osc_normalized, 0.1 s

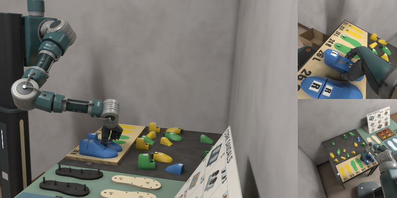R 101 -389 34, -9 24 -97, 93 36 0, 51, tips 16 11 125, 24 76 125, 7 79 125, -10 43 56, -22 42 50. Base. Camera -818 -1234 511, 81 55 -21, 57 -82 4

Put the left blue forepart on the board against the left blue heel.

[0.001, -0.001, 0.051, 0.000, 0.000, 0.000, -0.13, 0.000, -0.007, -0.004, 0.000, 0.009, 0.000, 0.000, 0.000, 0.000, 0.000, 0.000, 0.000, 0.000, 0.000, 0.000, 0.000, 0.000, 0.000]
